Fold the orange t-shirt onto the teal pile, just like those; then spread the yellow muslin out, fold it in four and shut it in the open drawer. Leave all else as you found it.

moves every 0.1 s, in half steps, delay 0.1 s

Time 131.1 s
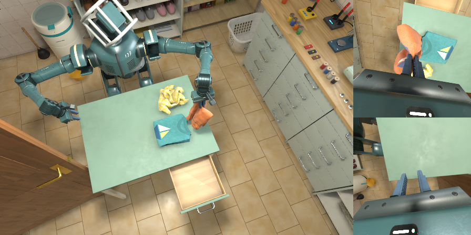C566 R353809386529593522541509409029e284777423 L531784389504599487404500473006e534757467

hold
L510500503
L518500505
L523500507
L525500508502500501500
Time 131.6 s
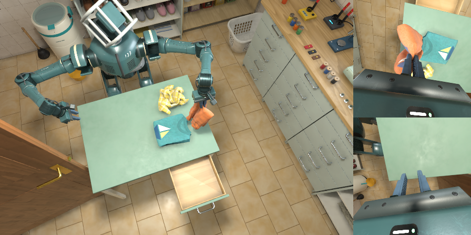C566 R353809386529593522541509409029e284777423 L533784390504599487404500473006e535758467

L527502509
L527502509
L528502507
L528502507502498501500
L529504508
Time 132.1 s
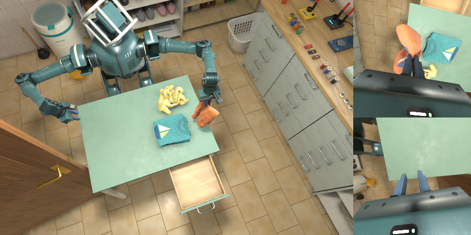C566 R353809386529593522541509409029e284777423 L541784392503599488404500473006e535759469

L529504508503500499500
L529504508
L527504509
L527506509e502496510
L528508507502500501500
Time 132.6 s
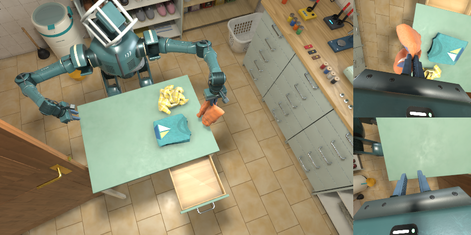C566 R353809386529593522541509409029e284777423 L549786394503599489404500473006e536759470

L528510507
L528514507
L529520508503500499500
L529526510
L529534508
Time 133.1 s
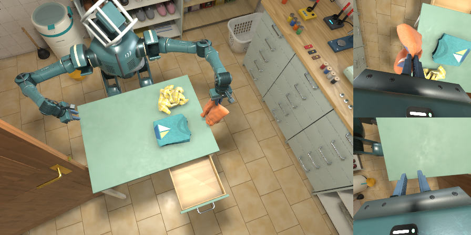C566 R353809386529593522541509409029e284777423 L556790396503600491404500473006e536760470

L528536507502500501500
L523538507
L520540505
L513542505503500499500
L508542502
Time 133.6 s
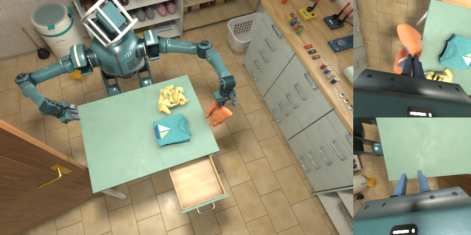C566 R353809386529593522541509409029e284777423 L563800398502600493404500473006e537764472

L504542500502498496500
L500542500501498494500
L497546501504500493500
L498548499504500493500
L498548499502500492500
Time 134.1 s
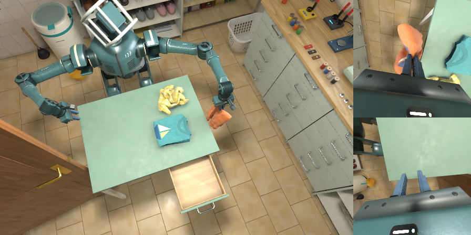C566 R353809386529593522541509409029e284777423 L563812399507600495404505473006e538768473

L498546499502500492500
L498544499502500492500
L496542498504500493500
L496536498504500493500
L493530496503500490500
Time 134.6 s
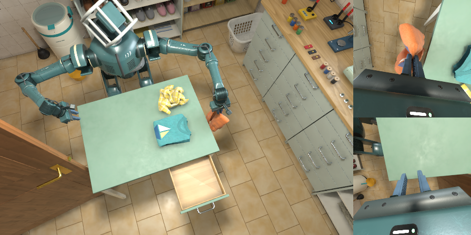C566 R353809386529593522541509409029e284777423 L563825398514599498405513473006e538772473

L490528497505500487500
L484528496505500485500
L480526495505500485500
L479522494505500485500e496494487
L475520492505500485500e495496479
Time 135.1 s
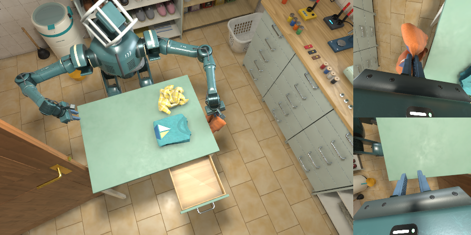C566 R353809386529593522541509409029e284777423 L559832397526596502407526474006e538772471

L473516491505500485500
L471516492505500485500
L471512492505500485500
L471504492505500485500
L471500492505500487500
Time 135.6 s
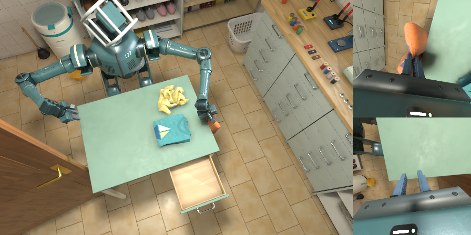C566 R353809386529593522541509409029e284777423 L551836395540591507412540476006e536773465

L468498493504500488500
L464498491504500488500
L465498489504498488500
L463496488505500491500
L464496491505500491500
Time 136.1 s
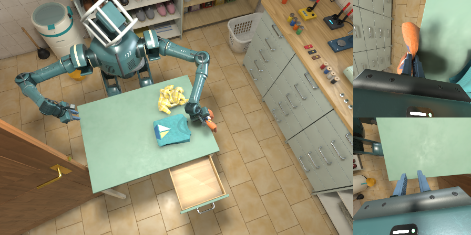C566 R353809386529593522541509409029e284777423 L542836392550586510417551477006e533772458

L466494492503500490500
L467496490502500492500
L469496491503500495500
L471496492
L472494493
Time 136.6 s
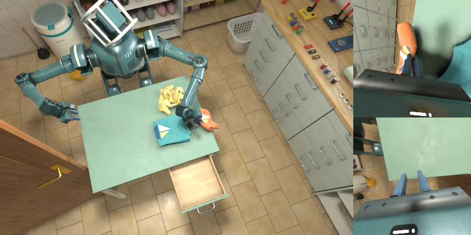C566 R353809386529593522541509409029e284777423 L533835390556582512421557479006e530772451

L474492494
L474492494
L477492493
L479494494e488490483
L480494495
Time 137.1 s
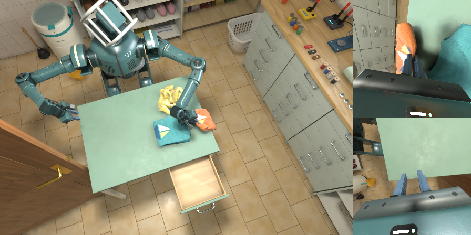C566 R353809386529593522541509409029e284777423 L527833388556582512421557479006e527771448

L482494495
L490496497
hold
hold
hold
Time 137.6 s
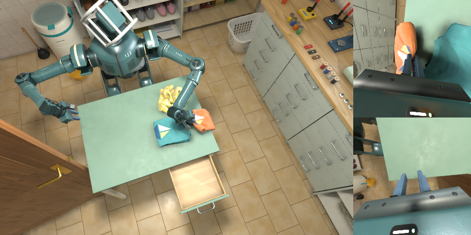C566 R353809386529593522541509409029e284777424 L524832387556582512421557479006e526770447

hold
hold
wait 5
L492496498
L487494495
L483490494
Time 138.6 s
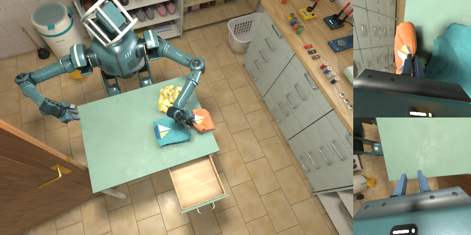C566 R353809386529593522541509409029e284777424 L522831387556582512420557479006e526770446

L482490495
L479490494
L477492493
L477492493
L477492493
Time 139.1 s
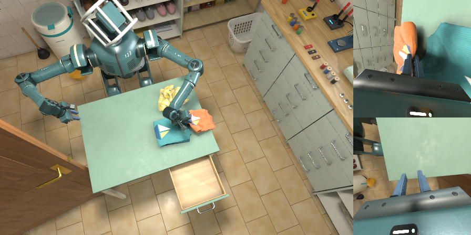C566 R353809386529593522541509409029e284777424 L517829385556582512421557479006e524769443

L473494491e484488483
L472498493e480478481
L471498492
L471500492
L469502491
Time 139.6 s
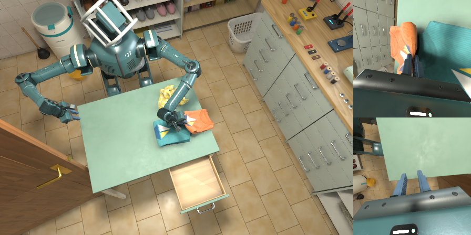C566 R353809386529593522541509409029e284777423 L509828383556582512421557479006e519766438

L467502490e476492477
L467502490e473482478
L467500490
L466502492
L464504491
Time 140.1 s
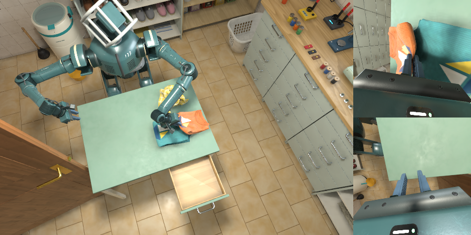C566 R353809386529593522541509409029e284777423 L500829381556582512421557479006e513764433

L464504491
L466502492
L467504490e473490482
L467504490e466482478
L467504490
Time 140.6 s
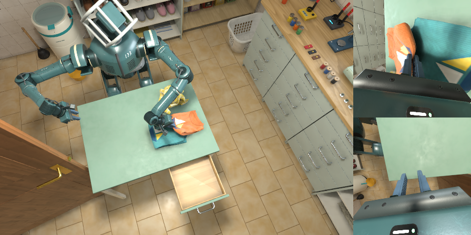C566 R353809386529593522541509409029e284777423 L491830378556582512421557479006e506763428

L467506490
L469506491
L471506492
L471508492
L471508492
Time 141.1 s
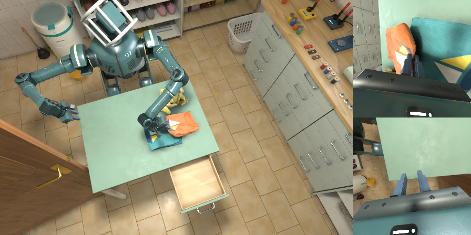C566 R353809386529593522541509409029e284777424 L483832376556582512421557479006e500764424

L472506493
L474506494
L476508495
L479508494
L479506494
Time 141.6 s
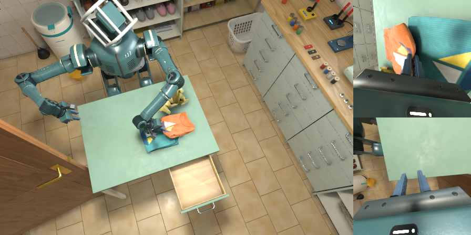C566 R353809386529593522541509409029e284777424 L476833374556582512421557479006e494766421

L480506495
L482506495
L487506495
L492504498
hold
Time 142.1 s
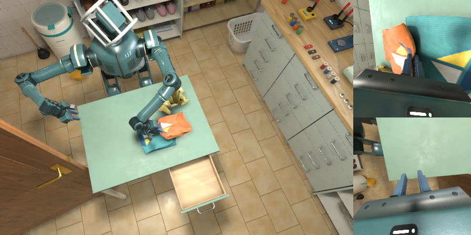C566 R353809386529593522541509409029e284777424 L472835373556582512421557479006e491767419

L498500499
hold
hold
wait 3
R514502494499500502504 L502494501
R527502487497502501508 L504488500497500501500
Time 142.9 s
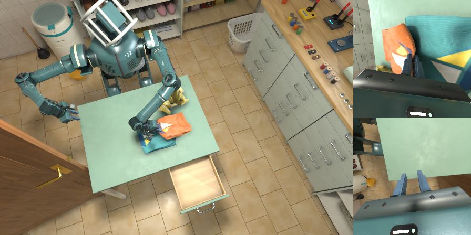C566 R354809386529593522541509409029e285777422 L472835373556582512421557479006e491767419

R537504481497502501500 L505486498496502504500
R539506480497502501505 L505484498496502504500
R545508478495502502500 L507482499496502504500
R548508477495504502504 L507482499496502504500
R551508474495504502500 L509480500493502505500
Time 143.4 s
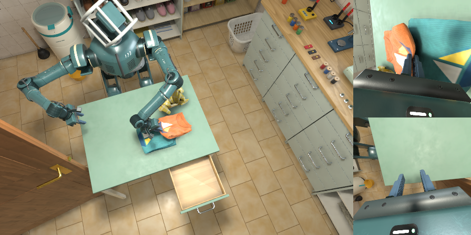C566 R364811380528594518539506408045e292778413 L473831373553584508418554478006e495764421

R554510473495502502506 L511478501493502505500
R556512473496502500500 L513478502496502504500
R557514471496504500506 L511480501496502504500
R557516471495504502500 L512478499493502505500
R559516472494504504505e547498461 L513478500492502507500
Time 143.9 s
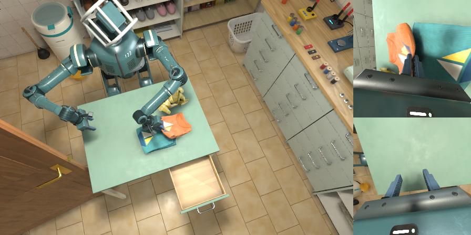C566 R379814373527595513536503407058e303780401 L476825373549587502416548477006e501760425

R561518473495504502500 L515480501494502508500
R564518472495504502504 L517480502495502509500
R563520469 L518480500496502507500
R563522469499504502504 L518480500495500506500
R563526469499504502500 L517480502494500508500
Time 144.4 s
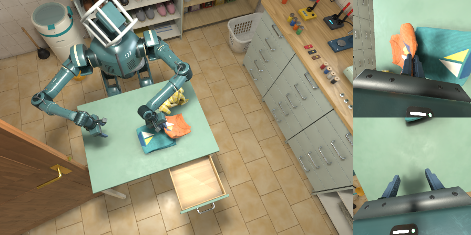C566 R396819365525596509533500406070e318781391 L481820373543590497412541476006e508758431

R562526471498504504504 L517480502494502508500
R559526472498504504500 L519482503495502509500
R556528474497504501504 L520484501496500507500
R551530479497504501500 L520486501495500506500
R548530484499504502500 L519486503495500506500
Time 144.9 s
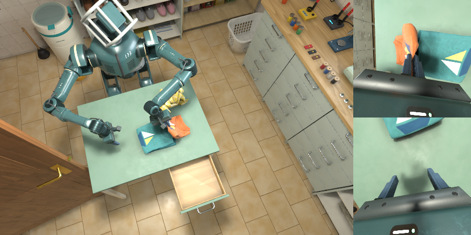C566 R412826358523597507530500405079e334783386 L486815373536593492409533475006e515757437

R543532490 L519486503496500507500
R538532492499502502500 L517486502496502507500
R532532494 L515488501496502504500e515492519
R530534499 L515490501496500504500
R525534499 L513492502497500505500
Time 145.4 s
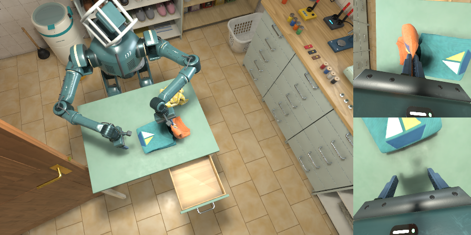C566 R423835355521598507528501404079e344787384 L490811374531594487407527474006e519756442

R519530498 L513494502
R511516501 L508496502499500502500
hold
R500500500
hold
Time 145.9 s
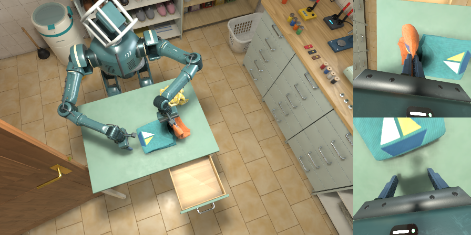C566 R426840355521597506528500404079e347789384 L493810374528595486407524474006e521756443

hold
hold
R506510501 L500498500499500502500
R513520502 L502498501498500504500
R519526503 L505498503497500505500
R522524505 L505498503498500508500
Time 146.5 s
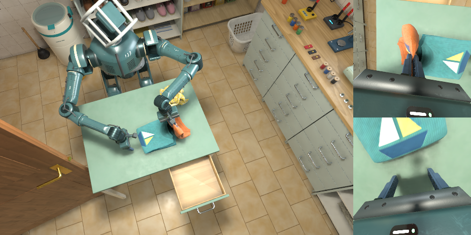C566 R429844356521597507528500404079e349790384 L493810374526595485406522473006e522756445

R526522506500502500500 L505498503498500508500
R527516509 L505498503498500508500
R527510509 L504498504498500508500
R523506507 L504496504498500508500
R517502506 L505496503497500510500
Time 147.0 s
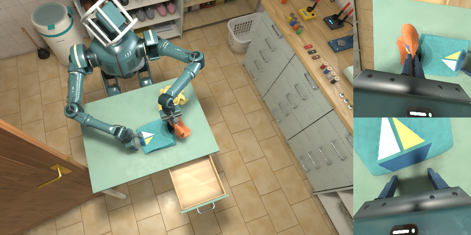C566 R435847358521598506527500404079e355792385 L494809375519597484405514473006e525757448

R511500505 L505498503497500510500
R509500505 L507498504497500510500
R510500503 L507496504495500509500
R512500504 L507496504495500509500
R511500505 L505498503497500510500
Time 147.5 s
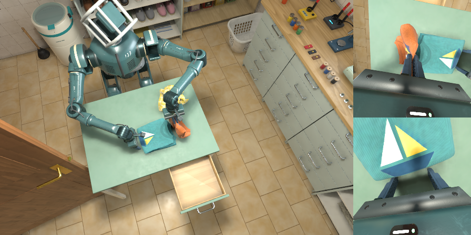C566 R438848359521597506527500404079e357792385 L496808376510598480404505473005e528759452

R512500506 L504498504498500508500
R513500505 L504498504498500508490
R515500505 L505498503498500508500
R514500507 L506498501499500506500
R516500508 L504496502499500506500
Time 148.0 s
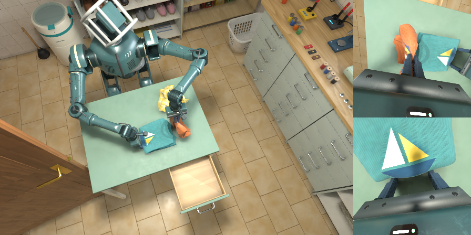C566 R442848361521598506527500404079e360792385 L498808377503598479404497473005e530761456

R517500506 L503498504497500505500
R517500506
R516500508
R516500508
R519500507
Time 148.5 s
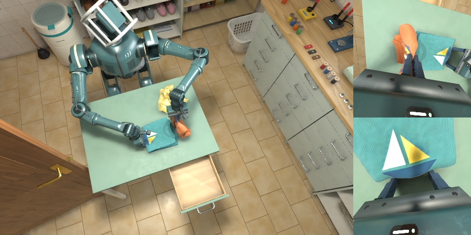C566 R446848363521597506527500404079e364792386 L498808377501598478404495473005e531761457

R519500507
R517500506
R517500506 L500498500
R519500507
R518500509
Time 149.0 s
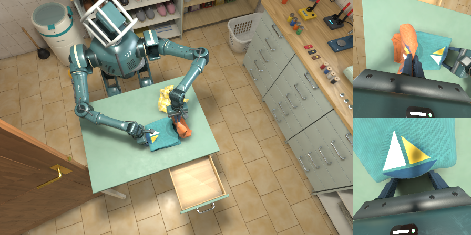C566 R451848364521598506527500404079e369792386 L498808377501598478404495473005e531761457

R518500509
R517500506
R517500506
R517500506
R516500508
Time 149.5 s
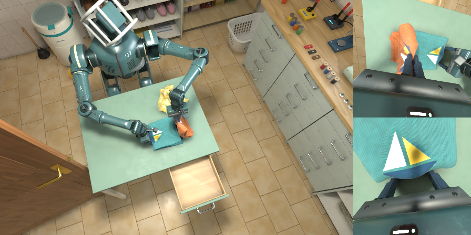C566 R456848366521598506527500404079e373792387 L498808377501598478404495473005e531761457

R516500508
R515500505
R515500505
R514500507
R512500506
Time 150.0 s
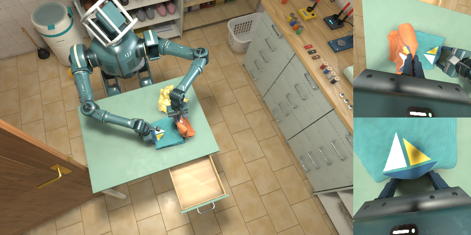C566 R460848368521598506527500404079e377792388 L498808377501598478404495473005e531761457

R513500505
R513500505
R511500505
R509500505
R508500502
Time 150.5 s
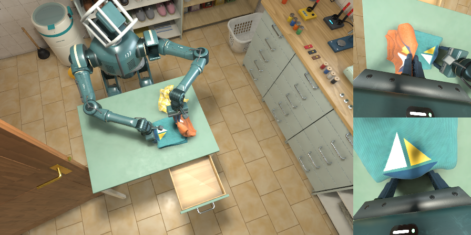C566 R463848370521598506527500404079e380791389 L498808377501598478404495473005e531761457

hold
R502498501
hold
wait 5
R502500501501500498500 L498498499
R504500502 L496496498
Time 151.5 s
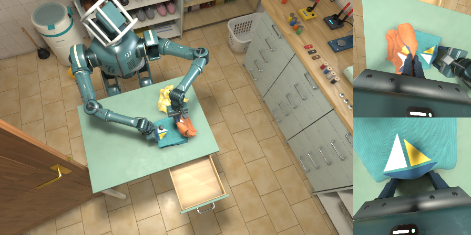C566 R463847370521597506527500404079e380791390 L498808377501598478404495473005e531761457

R505500503500500496500 L494494499
R508500502500500496500 L496494500502500501500
R508500502500500496500 L494494499
R510500503502500496500 L494494499
R508500502502500496500 L494494499
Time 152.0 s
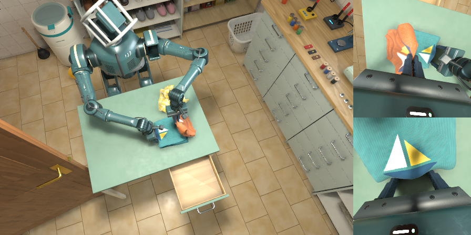C566 R465847370525597507527500404079e380792390 L497806377501598479404495473005e530760456

R507500504501500494500 L492492498
R507500504501500494500 L492492498
R508500502502500496500 L491492500
R510500503502500496500 L494492499502502501500
R510500503501500494500 L494494499
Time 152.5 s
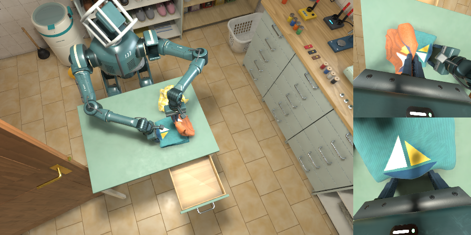C566 R467847371529595508527500404079e380793390 L495804377501598479404495473005e529759455

R508500502 L494494499
R506498501502500496500 L494494499
R505498503502500496500 L496494500
R504500502 L496496500
hold
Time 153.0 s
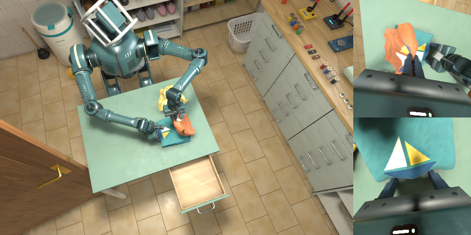C566 R469847372533594509527500404079e380794390 L493803377500598480404495473005e529759454

R502500501
hold
hold
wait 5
R496500498
R493500496
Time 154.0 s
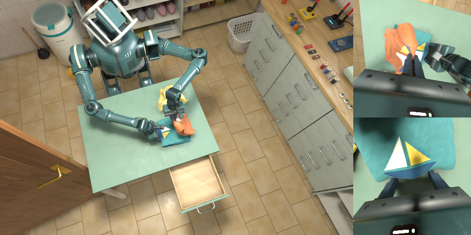C566 R469847372533594509527500404079e380794390 L493803377500598480404495473005e529759454

R490500497
R488500496
R487498495
R485498495
R482498495
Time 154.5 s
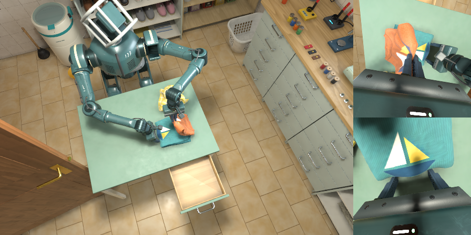C566 R466847371533594509527500404079e376794389 L493803377500598480404495473005e529759454

R480500495
R479500494 L498500499501500498500
R477498493500500500497 L494504499503500495500
R474496494500500500497 L492506498504500493500
R471494494500500500496 L492506498504500493500
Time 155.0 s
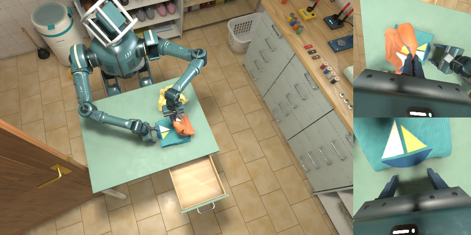C566 R460846369533594509527500404076e370794387 L492804376504598481404498473005e527758452

R468488493 L492506498504500493500
R463484493500500500497 L489508499504500493500
R460480495 L487510498503500490500
R457478496500500500496 L487510498504500488500
R455476495 L487512498505500489500
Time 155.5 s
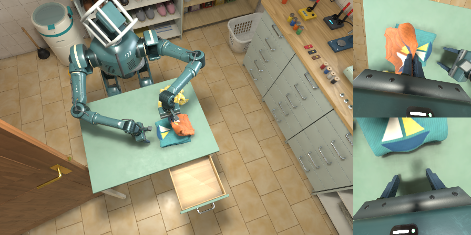C566 R450842367533594509527500404067e360793385 L489806376512598485404508473005e524757447

R454476494500500500497 L487512498505500489500
R453474496 L487514498504500488500
R452474498500500500496 L486516497504500488500
R453476499 L486518497505500489500e478492478
R453476499502498501500 L486518497506500488500
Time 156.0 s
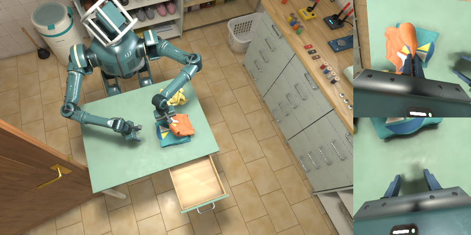C566 R437835366533594508527499404060e347790384 L486810375522597489405519474005e519756442

R453476499 L484518496506498488500
R453478499500498500495 L484520496505498487500
R454480502500498500500 L484522496504500488500
R453480503500498500497 L483524498506500488500
R455480504500498500500 L483526498506500488500
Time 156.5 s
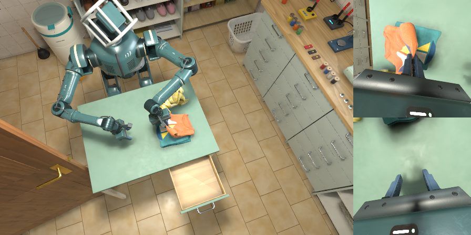C566 R424829366533594509528500404052e336788386 L481816375534594494408531474005e512756435

R455480504 L484526496505500487500
R455480504502498501500 L486526497504500488500
R456480507502496501495 L486528497505500489500
R458480508 L486526497505500489500
R459482506500498500500 L487526498504500488500
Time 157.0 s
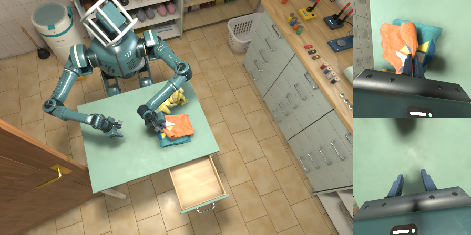C566 R412824368533594511530500405047e325786389 L477823374544590499413542476005e505759428

R459482506 L488526496503500490500
R462484508500498500497 L488526496505500491500
R465484507 L490524497504500493500
R465484507 L491524500502500492500
R467486508500498500500 L491522500502500492500
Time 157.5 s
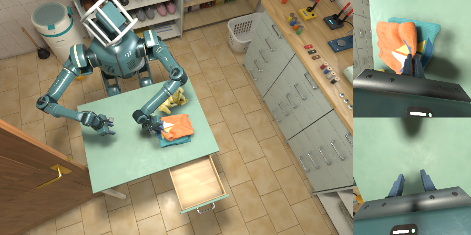C566 R402819370533594511532500405044e316784392 L474830373551586501416550477005e498762423

R470488507500498500497 L492520498501500494500
R474488507 L495518497503500495500
R478490507 L496518500
R485494504 L496510500501500498500
hold
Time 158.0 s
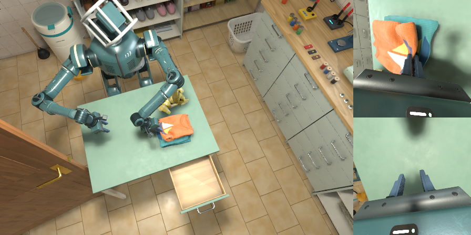C566 R396816371533594511532500405041e311783395 L473834373555584503419554478005e495765421

hold
hold
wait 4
L496502498502500496500
L495504497501500494500
L490506497502500492500
